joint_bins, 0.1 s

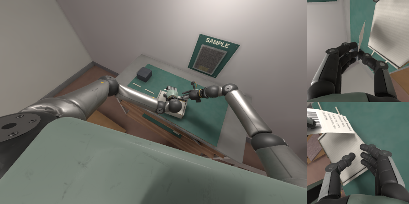R joints 39 30 -44 76 -62 -16 146, 612 -89 149, 22 57 -79, 77 -60 -22, 12, tips 0 -15 145, 23 14 147, 0 14 146, -23 14 147. L joints 58 18 -108 99 35 -92 64, 584 28 210, 80 20 -57, -60 13 -79, 0, tips 0 9 143, 23 -11 147, 0 -6 145, -23 -11 147. Torso joints 915. Base. Head 16 60. Camera 121 17 825, 48 14 -86, 28 -96 0

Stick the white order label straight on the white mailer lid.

128 128 128 128 128 128 128 25 128 128 128 128 128 128 128 128 128 128 128 128 129 116 123 117 129 118 137 0 128 128 128 128 128 128 128 128 128 128 128 128 128 128 128 128 128 128
